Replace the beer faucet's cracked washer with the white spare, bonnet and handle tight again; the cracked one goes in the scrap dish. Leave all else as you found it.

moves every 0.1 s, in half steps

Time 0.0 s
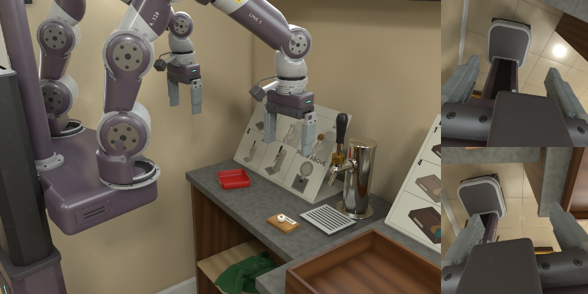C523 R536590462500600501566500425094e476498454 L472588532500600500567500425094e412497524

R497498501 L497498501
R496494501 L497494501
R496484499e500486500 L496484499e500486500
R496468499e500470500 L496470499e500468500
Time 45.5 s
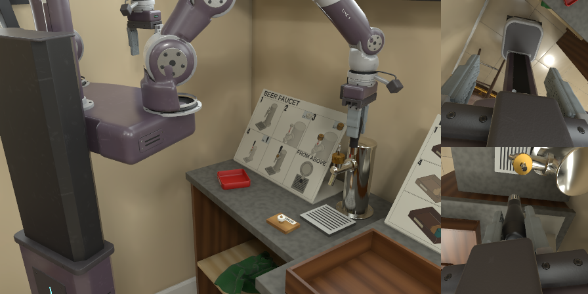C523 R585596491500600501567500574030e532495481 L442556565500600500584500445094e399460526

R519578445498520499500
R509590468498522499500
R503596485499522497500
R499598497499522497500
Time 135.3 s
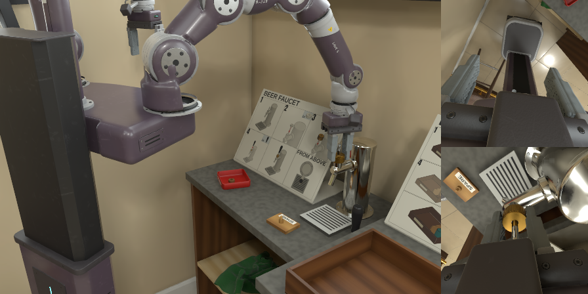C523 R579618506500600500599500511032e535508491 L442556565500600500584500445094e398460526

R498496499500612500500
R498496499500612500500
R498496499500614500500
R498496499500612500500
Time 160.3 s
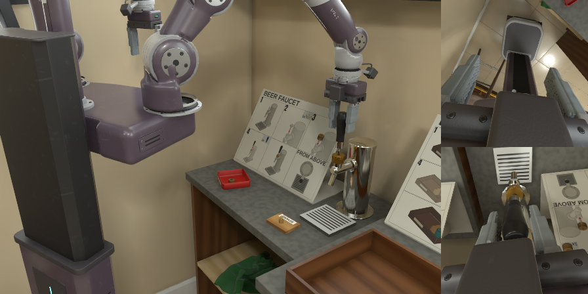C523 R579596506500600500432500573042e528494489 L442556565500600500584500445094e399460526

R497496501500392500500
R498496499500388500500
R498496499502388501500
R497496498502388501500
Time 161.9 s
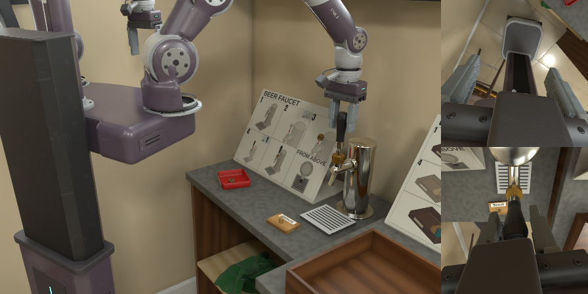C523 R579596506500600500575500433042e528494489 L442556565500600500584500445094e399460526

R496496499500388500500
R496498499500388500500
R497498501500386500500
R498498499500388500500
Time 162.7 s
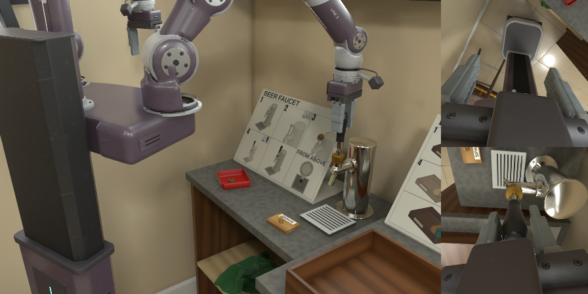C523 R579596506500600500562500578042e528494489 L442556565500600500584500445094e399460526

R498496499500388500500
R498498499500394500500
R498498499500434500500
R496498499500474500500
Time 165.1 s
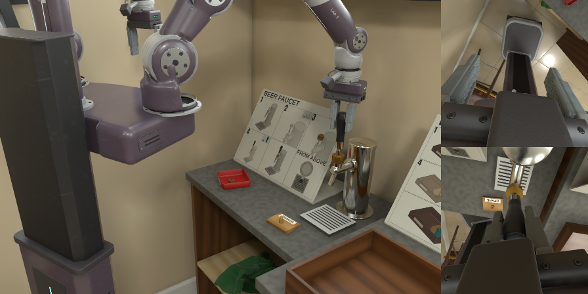C523 R579596506499600500574501433030e528494489 L441556565500600500584500445094e399460526

R500496500499612497500
R500496500499614497500
R500496500498612499500
R500498500498610499500
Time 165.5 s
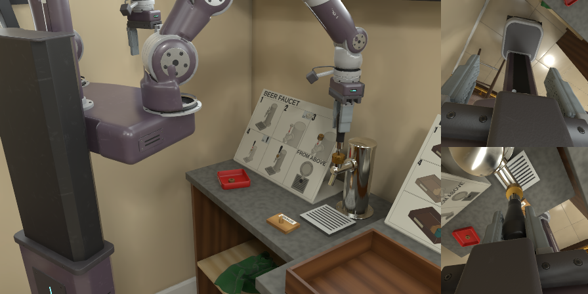C523 R579596506500600501503501400030e528494489 L441556565500600500584500445094e399460526

R501498498498614499500
R501498498498612499500
R501498498498612499500
R499496497498612499500
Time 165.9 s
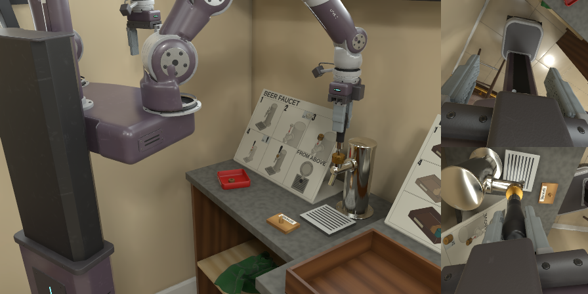C523 R579596506500600501429501429030e528494489 L441556565500600500584500445094e399460526

R499496497497614501500
R499496497497612501500
R499496497500612500500
R499496497500612500500
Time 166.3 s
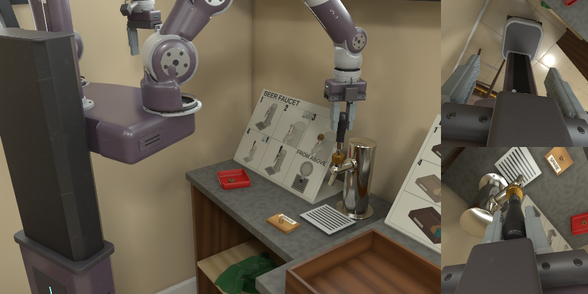C523 R579596506500600500400500503030e528494489 L441556565500600500584500445094e399460526

R499496497500614500500
R498496499500612500500
R498496499500604500500
R497496498500566500500
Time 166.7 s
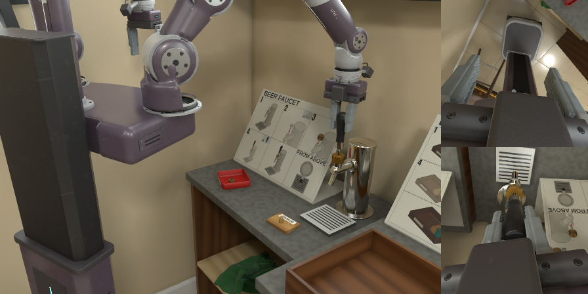C523 R579596506500600500432500574030e528494489 L442556565500600500584500445094e398460526

R497496498500526500500
hold
hold
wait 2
R497496498500500500512
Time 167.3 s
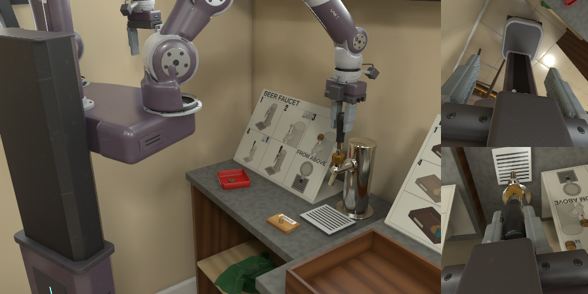C523 R579596506500600501441500581030e528494489 L442556565500600500584500445094e398460526

hold
hold
hold
R497498501500476500500
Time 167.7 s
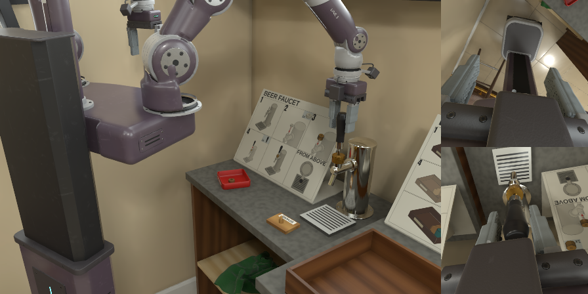C523 R579596505500600501441499581042e528494489 L442556565500600500584500445094e399460526

R497498501500432500500
R497498501500400500500
R498498499500390500500
R497498498500388500500
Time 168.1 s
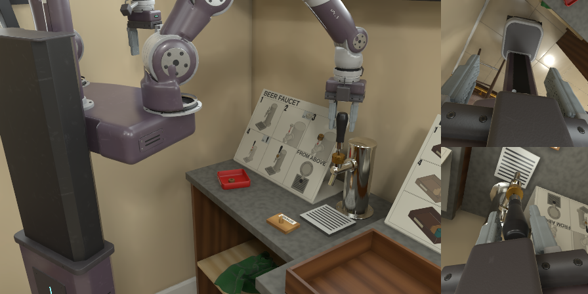C523 R580596506500600500405500532042e528494489 L442556565500600500584500445094e399460526

R497498498500388500500
R496498499500388500500
R497498501502388501500
R497498501502386501500
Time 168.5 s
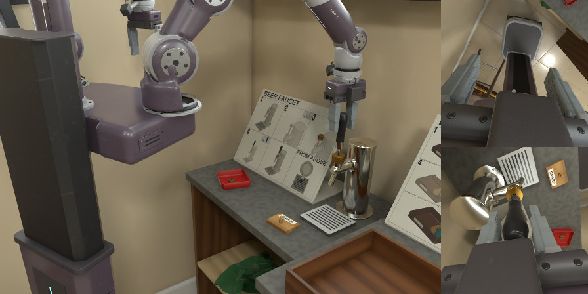C523 R579596506500600500412500453042e528494489 L442556565500600500584500445094e399460526

R498496499500388500500
R497496498500388500500
R497498498500388500500
R497498498500388500500
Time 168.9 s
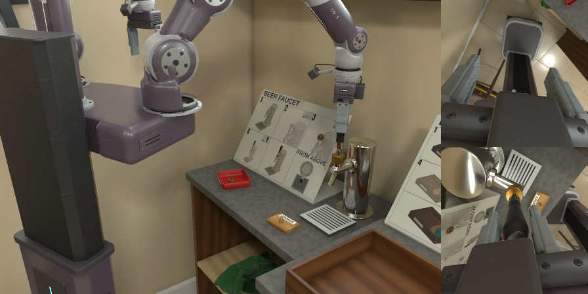C523 R580596506500600500473500404042e528494489 L442556565500600500584500445094e399460526

R496498499500388500500
R496496499500388500500
R497498501500388500500
R498498499500388500500
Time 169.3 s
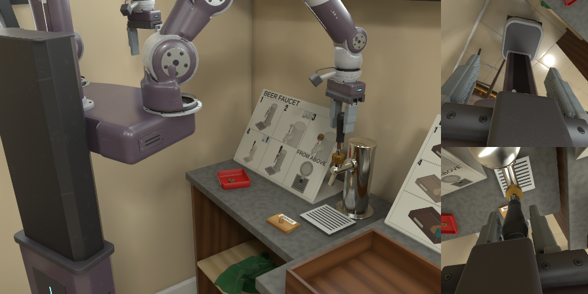C523 R579596506500600500551500414042e528494489 L442556565500600500584500445094e399460526

R498498499500388500500
R497496498500386500500
R496496499500388500500
R496498499500388500500
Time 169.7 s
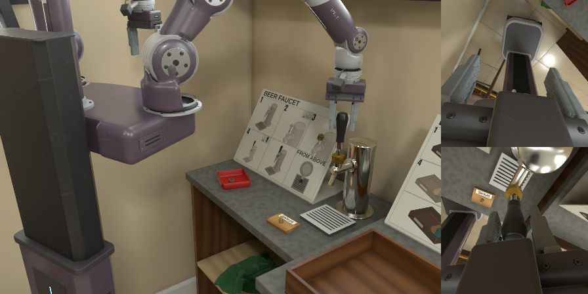C523 R579596506500600500597500478042e528494489 L442556565500600500584500445094e399460526

R496498499500386500500
R498498499500386500500
R498496499500388500500
R498496499500388500500
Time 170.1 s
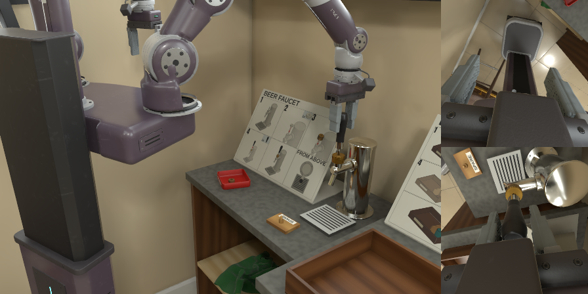C523 R579596506500600500583500556042e528494489 L442556565500600500584500445094e399460526

R497498498500390500500
R496498499500388500500
R496498499500388500500
R496496499500412500500
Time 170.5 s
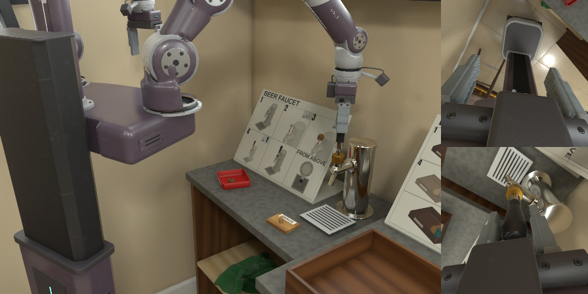C523 R579596506500600500517500599042e528494489 L442556565500600500584500445094e399460526

R497498498500454500500
R498498499
hold
hold
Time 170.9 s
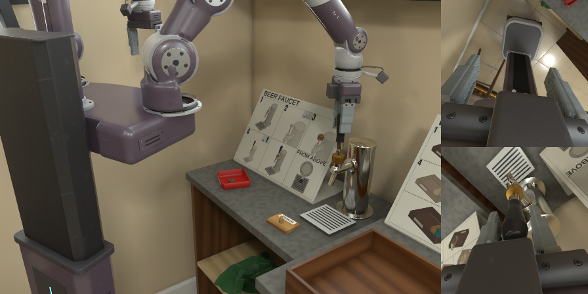C523 R580596506500600500496500600042e528494489 L442556565500600500584500445094e399460526

R496498499500502500460
R496496499500500500460
R497496498500500500467
hold
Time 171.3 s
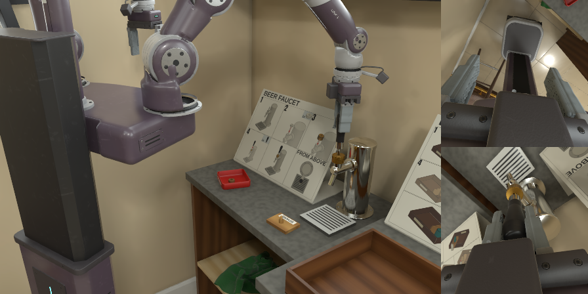C523 R579596506500600500497500600030e528494489 L442556565500600500584500445094e399460526

R496496499501524498500
R496496499501568498500
R496498499500600500500
R496498499500612500500
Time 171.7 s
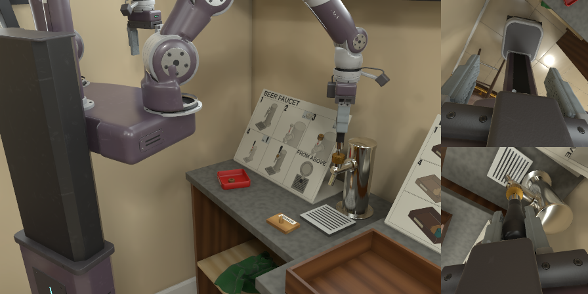C523 R579596506500600500537500593030e528494489 L442556565500600500584500445094e398460526

R497498501500612500500
R497498501500612500500
R497496501501612498500
R497496501500614500500
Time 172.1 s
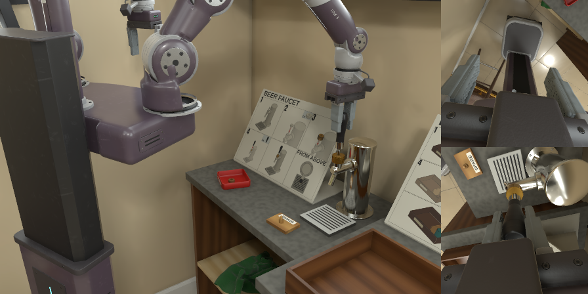C523 R579596505500600500593500537030e528494489 L442556565500600500584500445094e399460526

R499498502500614500500
R499498502498614499500
R499498502498614499500
R499498502498612499500
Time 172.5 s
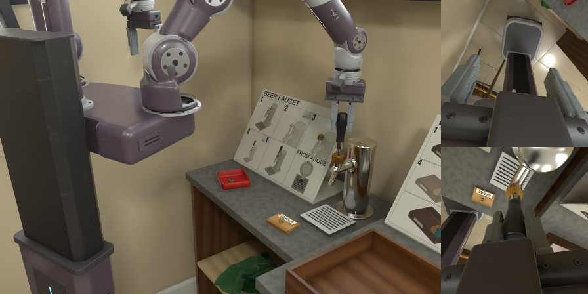C523 R579596505499600500591501458030e528494489 L441556565500600500584500445094e399460526

R499498502499612497500
R500498500499614497500
R500498500499612497500
R500498500498612499500
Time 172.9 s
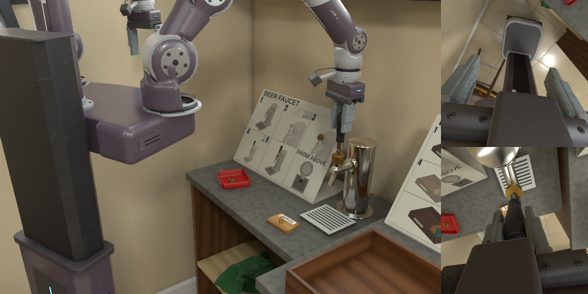C523 R579596506500600501531501405030e528494489 L441556565500600500584500445094e399460526

R500498500498612499500
R500496500498612499500
R501496498498614499500
R501496498498614499500
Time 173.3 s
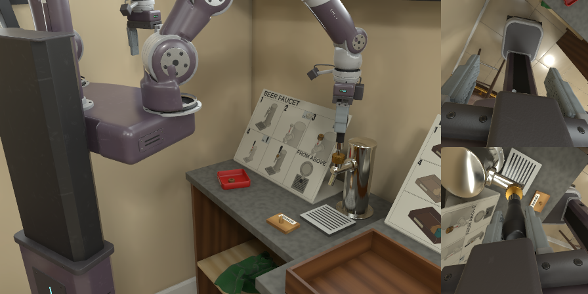C523 R579596506500600501453501412030e528494489 L441556565500600500584500445094e399460526

R501496498498614499500
R499496497498612499500
R499496497498612499500
R499496497500612500500
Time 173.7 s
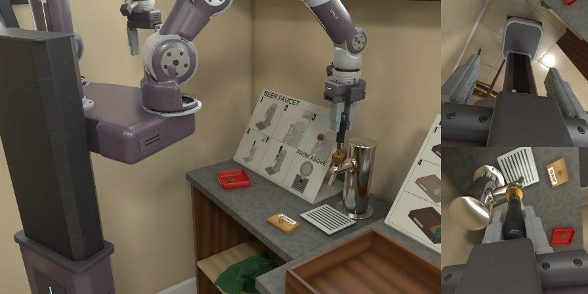C523 R579596506500600500404500474030e528494489 L442556565500600500584500445094e399460526

R499496497500612500500
R499498497500614500500
R498496496500612500500
R497496498500612500500
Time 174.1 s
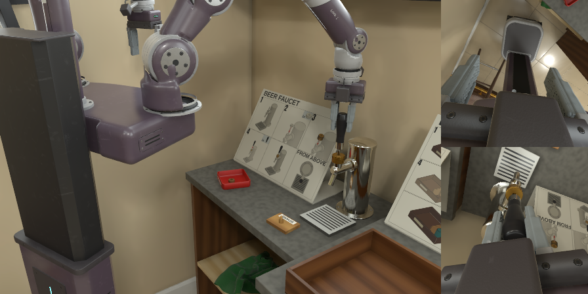C523 R579596506500600501414500552030e528494489 L441556565500600500584500445094e398460526

R497496498500588500500
R497496498500546500500
hold
hold
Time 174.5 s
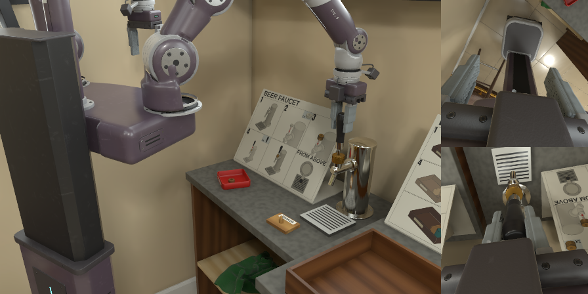C523 R579596506500600501442499581030e528494489 L442556565500600500584500445094e398460526

R497496498500500500512
hold
hold
hold
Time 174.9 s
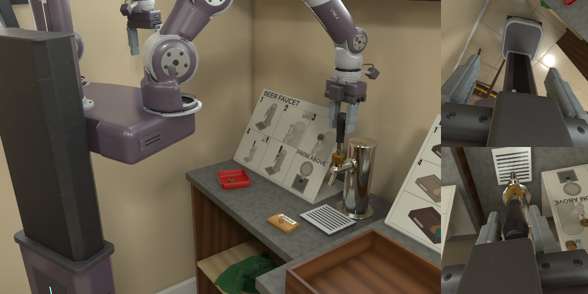C523 R579596506500600501442499581042e528494489 L441556565500600500584500445094e398460526

R497498501500492500500
R497498501500454500500
R497498501500414500500
R497498498500392500500
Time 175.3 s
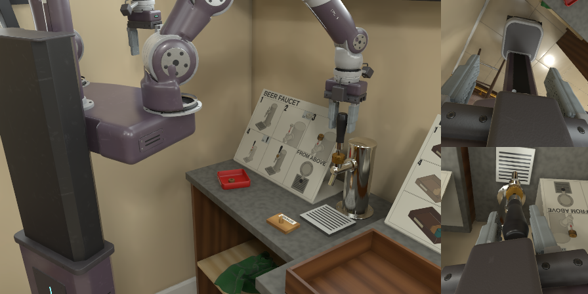C523 R579596506500600501420499560042e528494489 L442556565500600500584500445094e399460526

R497498498500388500500
R497498498500386500500
R497498501500386500500
R497498501500386500500
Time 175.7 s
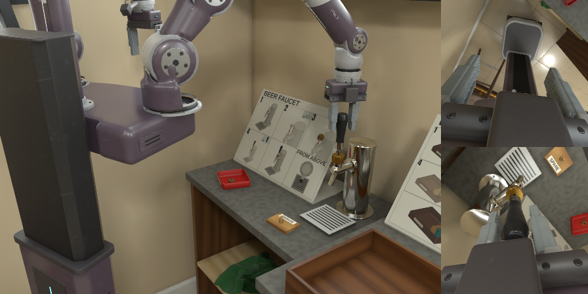C523 R579596506500600500402500482042e528494489 L442556565500600500584500445094e399460526

R497498501500388500500
R497496498502390501500
R497496498502388501500
R497498498500388500500
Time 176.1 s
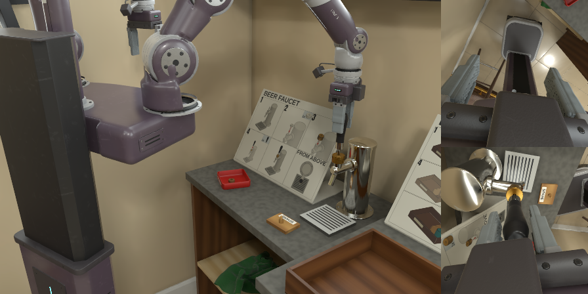C523 R579596506500600501445500416042e528494489 L442556565500600500584500445094e399460526

R496498499500390500500
R497498501500390500500
R497496501500388500500
R498498499500388500500
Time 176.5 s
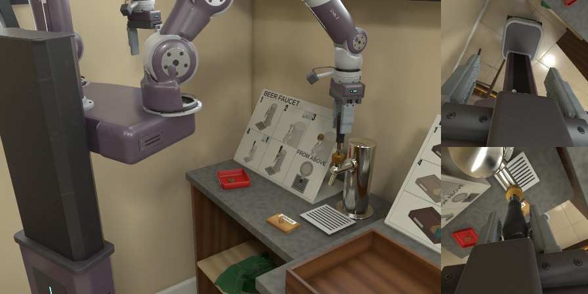C523 R579596506500600500522500402042e528494489 L442556565500600500584500445094e399460526

R497498498500386500500
R497498498500388500500
R496496499500388500500
R497496501500388500500
